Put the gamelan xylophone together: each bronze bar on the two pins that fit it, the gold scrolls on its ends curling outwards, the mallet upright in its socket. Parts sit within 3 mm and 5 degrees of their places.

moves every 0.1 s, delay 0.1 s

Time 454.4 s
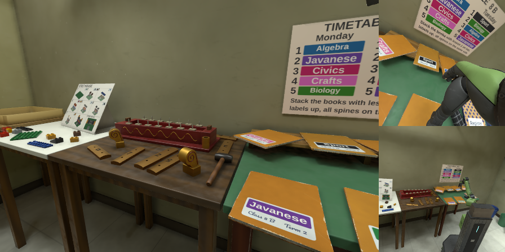C513 R591503322500600500570500571096t515488623i521606624m504606625r487607622e557506256 E544513

hold
R500499500
R500497500e500497500
R500493500e500493500
R500489500e500489500
R500486500e500486500
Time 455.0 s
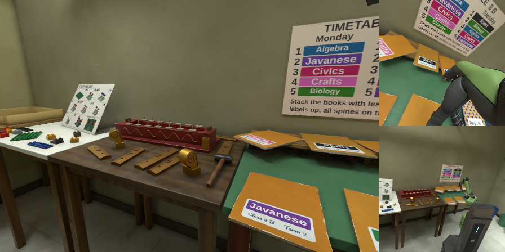C513 R591503322500600500570500571096t515488623i521606624m504606625r487607622e557506256 E544513

R500483500e500484500
R500481500e500481500
R500478500e498477498
R500474501e497474497
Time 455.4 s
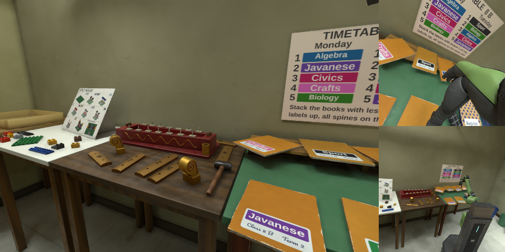C513 R591503322500600500570500571096t515488623i521606624m504606625r487607622e557506256 E544513

R500471501e497473497
R500474501e498475498
R501476501e499477499
R501476501e500477500
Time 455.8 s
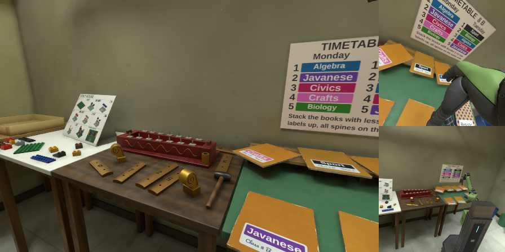C513 R591501322501600501570499571096t515488623i521606624m504606625r487607622e556505255 E544513

R500475501e499477499
R500475501e499477500
R500476501e500478500
R501477501e500478500
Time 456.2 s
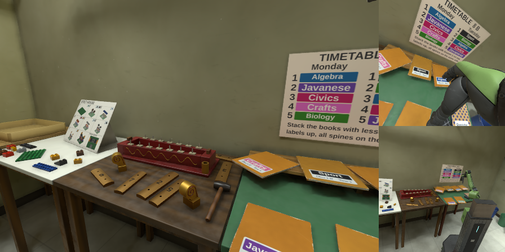C513 R591501322501600501571499571096t515488623i521606624m504606625r487607622e556505255 E544513

R501477501e500477500
R500476501e499477500
R500475501e499477499
R500475501e499477499
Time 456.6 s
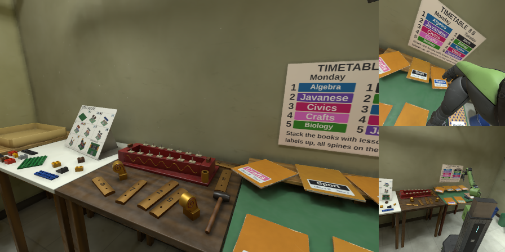C513 R591502322501600500570499571096t515488623i521606624m504606625r487607622e556505255 E544513

R500475501e499477499
R500477501e500478500
R500477501e500478500
R501476501e500477499
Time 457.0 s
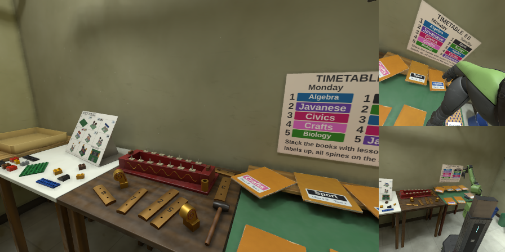C513 R591501322501600501570499571096t515488623i521606624m504606625r487607622e556505255 E544513

R501475501e499476499
R500475501e499477499
R500475501e499477500
R500475501e500477500
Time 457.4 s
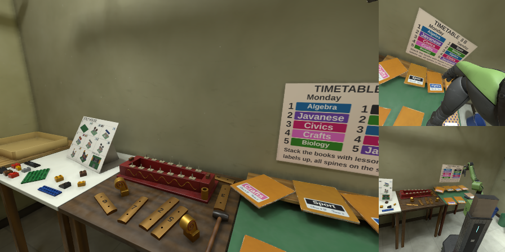C513 R591501322501600501571499571096t515488623i521606624m504606625r487607622e556505255 E544513

R500476501e500477500
R501477501e500478500
R501477501e500478500
R500476501e500477500
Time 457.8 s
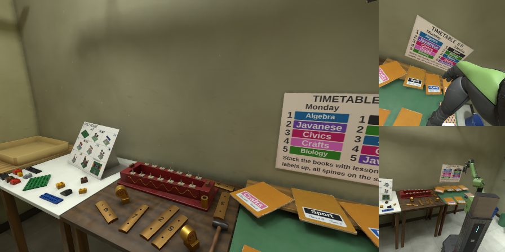C513 R591502322501600501570499571096t515488623i521606624m504606625r487607622e556505255 E544513

R500475501e499477499
R500475501e499477499
R500476501e500477500
R500476501e500478500
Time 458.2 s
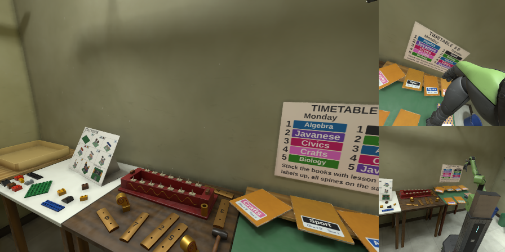C513 R591501322501600501570499571096t515488623i521606624m504606625r487607622e556505255 E544513

R501476501e500477499
R501476501e500477499
R500476500e500477500
R500478501e501479501
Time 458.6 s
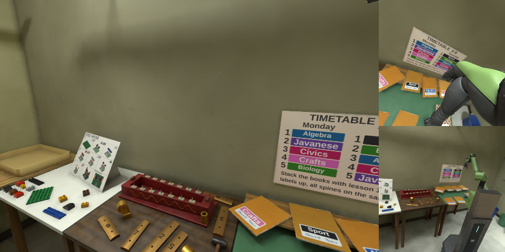C513 R591502322501600501570499571096t515488623i521606624m504606625r487607622e556505255 E544513

R500481501e502481502
R500484501e503485503
R500487500e502489501
R500491500e500492500
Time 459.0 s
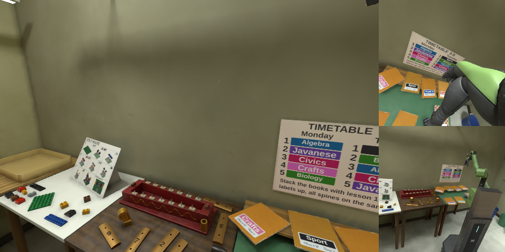C513 R591503322500600500570500571096t515488623i521606624m504606625r487607622e557506256 E544513

R500495499
hold
hold
hold
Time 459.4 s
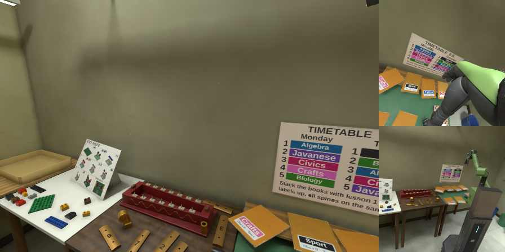C513 R591503322500600500570500571096t515488623i521606624m504606625r487607622e557506256 E544513

E501504
E504524
E509554
E513581
E515591
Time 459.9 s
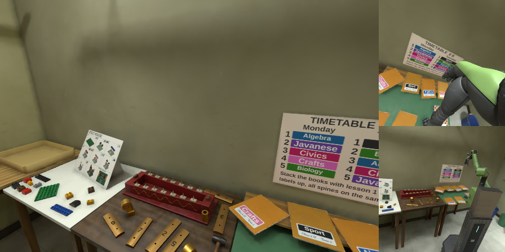C518 R593500321500600500571500570096t515488623i521606624m504606625r487607622e558504256 E545518

E513578
E508550
hold
hold
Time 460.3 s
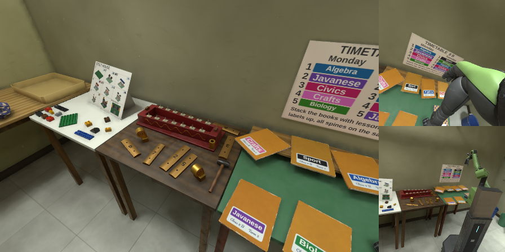C537 R598492319500600500575500566096t515488623i521606624m504606625r487607622e559496256 E548537

hold
hold
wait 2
R500499500
R500495500e500495500
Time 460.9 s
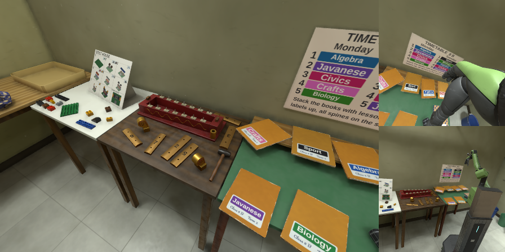C539 R598491319500600500575500566096t515488623i521606624m504606625r487607622e559495256 E549539

R500490500e500491501
R500490501e500490501
Re500495500
hold
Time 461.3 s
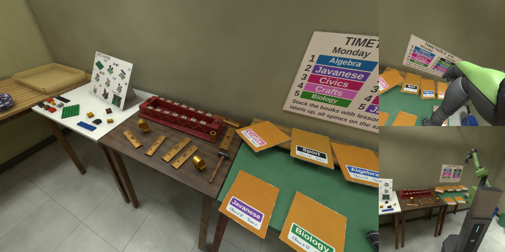C539 R598492320500600500575500566096t515488623i521606624m504606625r487607622e559495256 E549539

hold
hold
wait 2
Ri499500500m500490500r500497501
Ri497500500m500466493r500476499
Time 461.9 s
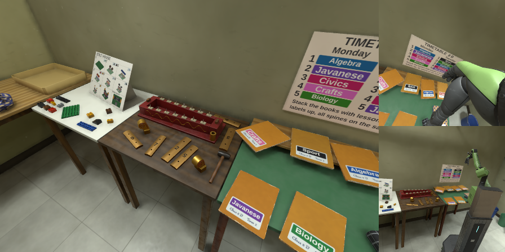C539 R598492320500600500575500566096t515488623i521606624m504606625r487607622e559495256 E549539

Ri495500500m501445471r501442481
Ri495500500m502451457r502440455
Rm501473461r503462449
Rm501492479
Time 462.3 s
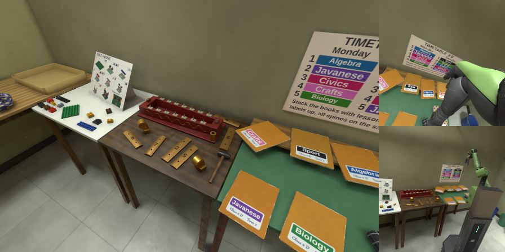C539 R598492320500600500575500566073t515488623i516605624m505547591r489544591e559495256 E549539

Rm501498493r501499488
Rm501499495r500500494
Rm500500496
hold
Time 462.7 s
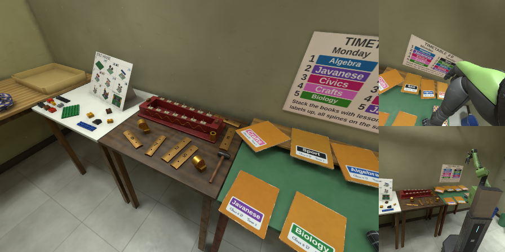C539 R598492320500600500575500566072t515488623i515605624m506543576r490540568e559495256 E549539

hold
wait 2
B500500502
B500500508
B499500515
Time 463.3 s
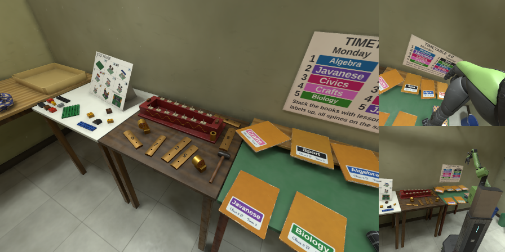C539 R598492320500600500575500566072t515488623i515605624m506544574r490540566e559495256 E549539

R499500500 B498500523
B498500530
B498500537
R499500501 B497500543
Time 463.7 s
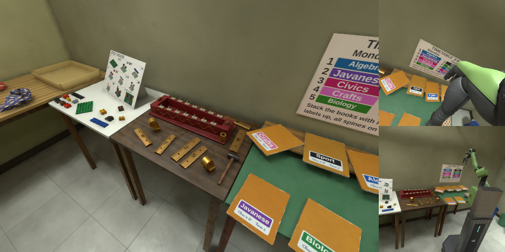C539 R598492319500600500575500566072t515488623i515605624m506544574r490540566e560495255 E549539

B497500549
B497500555
R499500501 B496500560
B496500565
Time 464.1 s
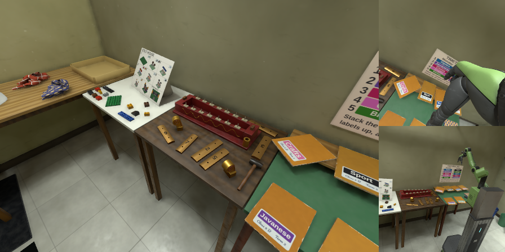C539 R598492320500600500575500566072t515488623i515605624m506544574r490540566e560495255 E549539

B496500569
B496500574
B495500577
R499500500 B495500580
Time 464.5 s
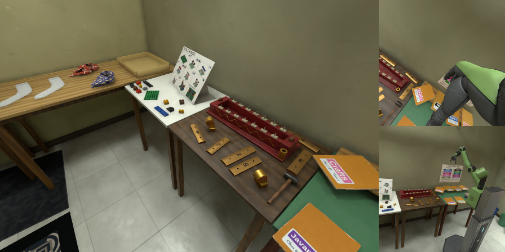C539 R598492320500600500575500566072t515488623i515605624m506544574r490540566e560495254 E549539

B495500582
B495500585
B494500586
B494500587
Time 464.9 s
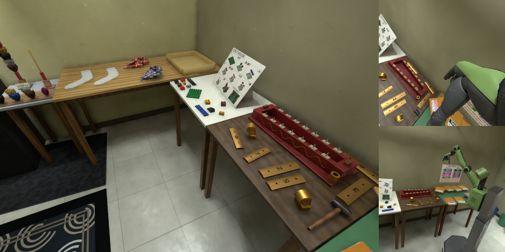C539 R598492320500600500575500566072t515488623i515605624m506544574r490540566e560495254 E549539

B494500586
B495500586
B495500584
B495500583
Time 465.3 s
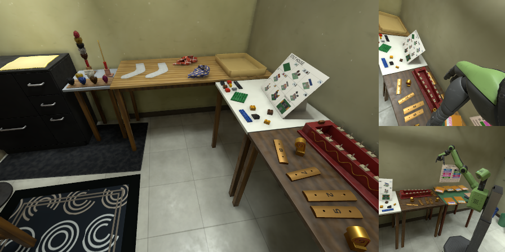C539 R598492320500600500575500566072t515488623i515605624m506544574r490540566e561495254 E549539

B495500580
B495500577
B495500572
B495500568
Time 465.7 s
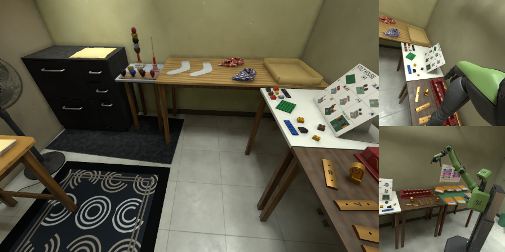C539 R598492320500600500575500566072t515488623i515605624m506544574r490540566e560495254 E549539

B496500564
B496500559
B497500553
R501500499 B497500546
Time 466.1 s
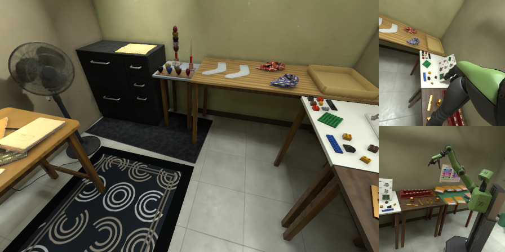C539 R598492320500600500575500566072t515488623i515605624m506544574r490540566e560495255 E549539

B497500539
B497500534
B498500529
R500500500 B498500522
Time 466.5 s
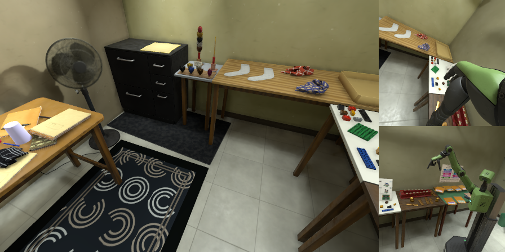C539 R598492320500600500575500566072t515488623i515605624m506544574r490540566e560495256 E549539

B498500514
R501499498
B504500501
B512500498
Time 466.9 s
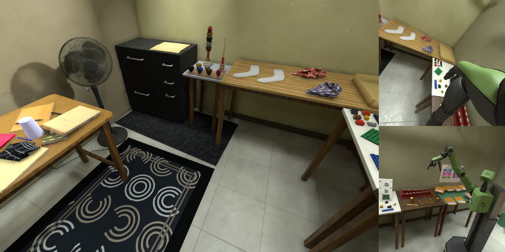C539 R598491319500600500575500566072t515488623i515605624m506544574r490540566e559495256 E549539

B523500496
R502503504 B533500494
B542499491
B550499490
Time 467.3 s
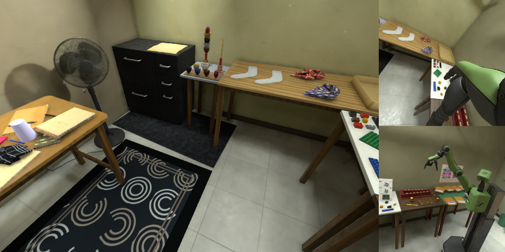C539 R598491319500600500575500566072t515488623i515605624m506544574r490540566e558495255 E549539

B557499491
B562499493
B565499492
B568499493
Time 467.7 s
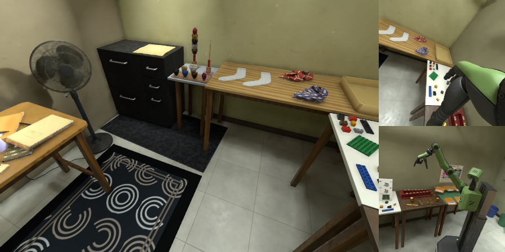C539 R598492319500600500575500566072t515488623i515605624m506544574r490540566e557495254 E549539

B570499493
R501500500 B570499493
B569499493
B566499493
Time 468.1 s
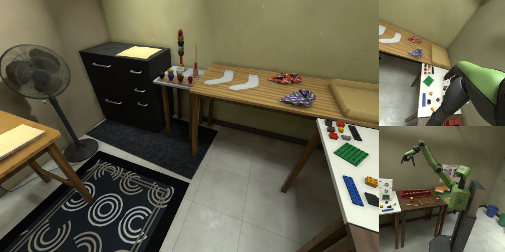C539 R598492319500600500575500566072t515488623i515605624m506544574r490540566e556495254 E549539

B560499494
B554500495
B547500496
B540500495
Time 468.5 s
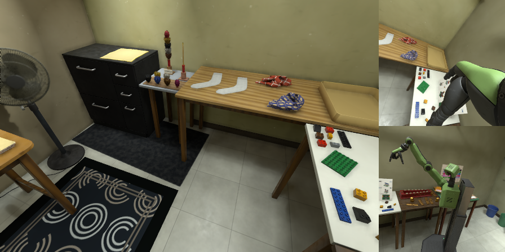C539 R598492319500600500575500566072t515488623i515605624m506544574r490540566e557495254 E549539

B531500496
B521500498
B511500499
hold
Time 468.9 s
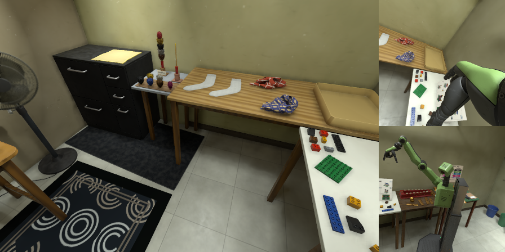C539 R598492319500600500575501566072t515488623i515605624m506544574r490540566e558495255 E549539

hold
hold
hold
hold
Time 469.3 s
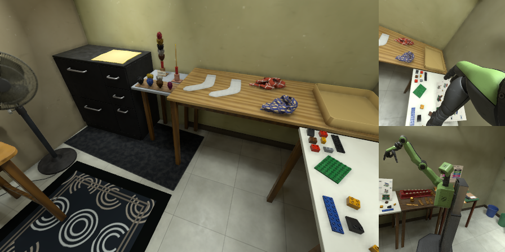C539 R598491319500600500575500566072t515488623i515605624m506544574r490540566e560495256 E549539

hold
hold
hold
hold
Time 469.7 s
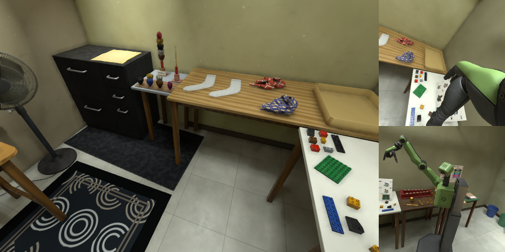C539 R598492319500600500575500566072t515488623i515605624m506544574r490540566e559495256 E549539

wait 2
E499500
E487501
E464505
E434509
E404514
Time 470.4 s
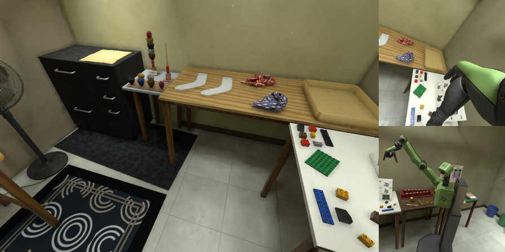C539 R591491327500600500570500572072t515488623i515605624m506544574r490540566e557495261 E544540

E377518
E355521
E341523
E335524
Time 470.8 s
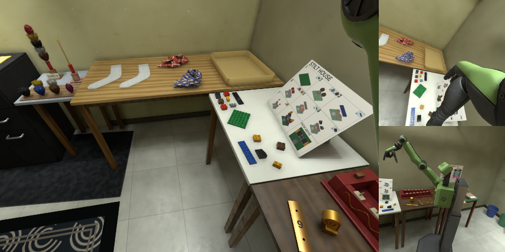C544 R528490363500600500524500597072t515488623i515605624m506544574r490540566e532493288 E514544

E337524
E347522
E365520
E389516
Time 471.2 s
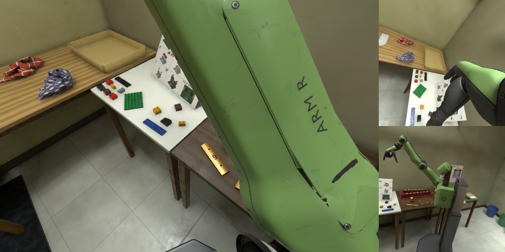C549 R436488354500600500457500590072t515488623i515605624m506544574r490540566e486491299 E475550

E420512
E452507
hold
hold
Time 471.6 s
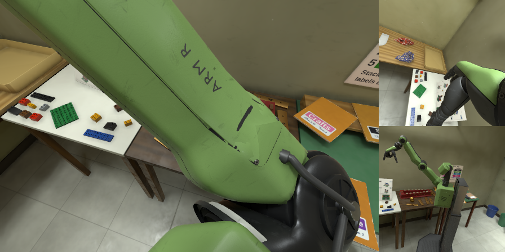C552 R399487328500600500429500571072t515488623i515605624m506544574r490540566e464490293 E455553

hold
hold
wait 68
B500500496
B500500487
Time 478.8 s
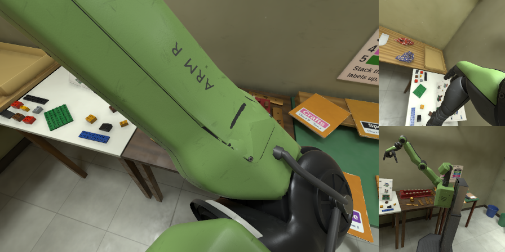C552 R397487326500600500428500570072t515488623i515605624m506544574r490540566e463490292 E454553

B500500478
B500500480
hold
hold
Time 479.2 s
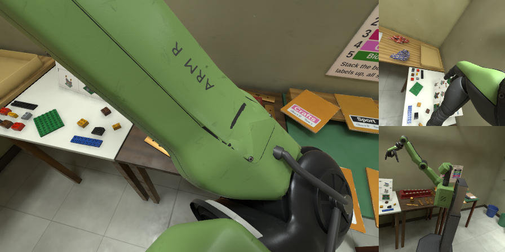C552 R397487326500600500428500570072t515488623i515605624m506544574r490540566e463490292 E454553

hold
B500500500
hold
hold
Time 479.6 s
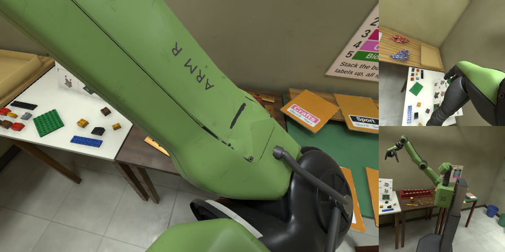C552 R397487326500600500428500570072t515488623i515605624m506544574r490540566e463490292 E454553

hold
hold
R500500500
hold
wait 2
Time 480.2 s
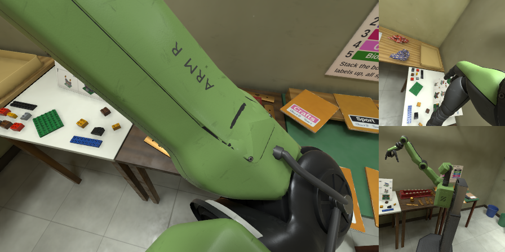C552 R397487326500600500428500570072t515488623i515605624m506544574r490540566e463490292 E454553

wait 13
R501501502t500501500i500498501
R503507512498501499500t500509502i500485502
R506515524495503498500t500512501i500483499
R510524535493504498500t500514500i500487497
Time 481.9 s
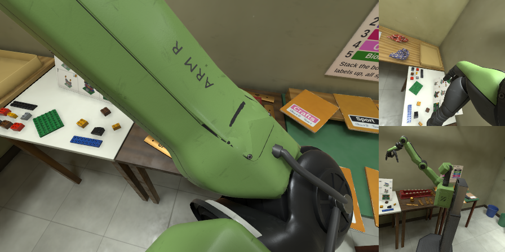C552 R398489329501600498429502570062t515493624i515596626m506544574r490540566e463491294 E454553

R513528542493504498500t500511495i500490487
R514531544493504497500t500511489i501491485
R515531542493505498500t500511484i500496492
R516531540494506498500t500508489i500499497
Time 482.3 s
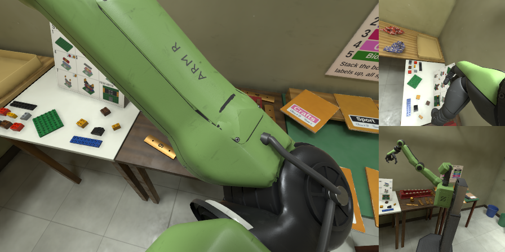C553 R403501346504599487434512574038t516509617i516580611m506544574r490540566e463499306 E454553

R516532540495505498500t500507501i501492496m500500499r500500499
R517532540496505499500t499499502i500498497m500499500r500501500
R519532539496506499500t500502499i500498500
R520533537496507499500t500499495i499504500r500500501
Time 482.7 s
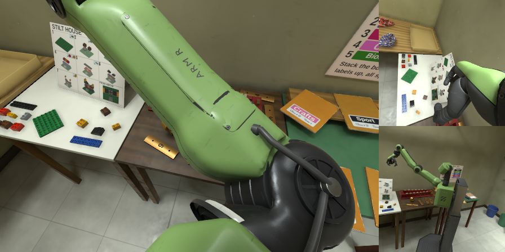C552 R411515363504598480440519578029t515515613i516576608m506543574r490540565e465509317 E454553

R521534536497507499500
R522534535498506499500t500499498m500501500
R524535534498506499500
R526536531498507499500
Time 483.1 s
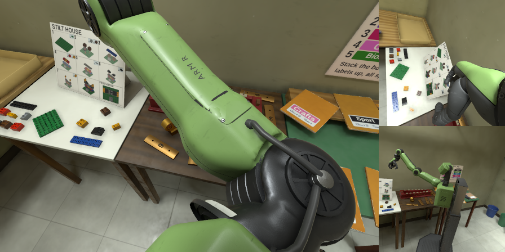C552 R420529378504597475449523583031t516515608i516579608m506543574r490540566e469520327 E454553

R527536529499508498500
R528536528500508498500
R529537527500508498500
R530537526501508498500
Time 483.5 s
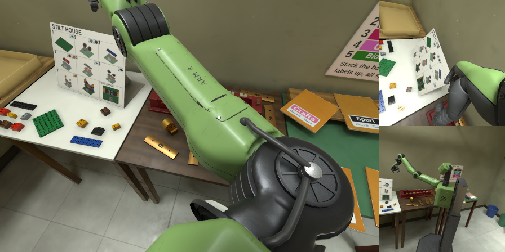C552 R431544391503596473459526588031t515515608i516579608m506544574r490540566e474533335 E454553

R530537524501508498500
R531537523502509497500
R532537522502509497500
R532537521502509497500
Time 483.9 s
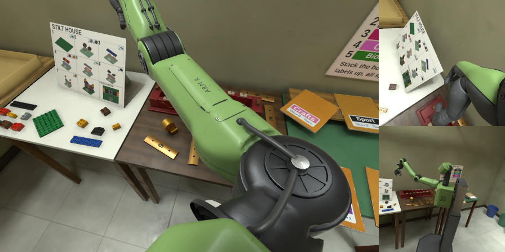C552 R444560401503597475472525593031t515515608i516579608m506544574r490540566e481547340 E454553

R532537520503509497500
R532537520503509497500
R533537519504509497500
R534538518504509497500
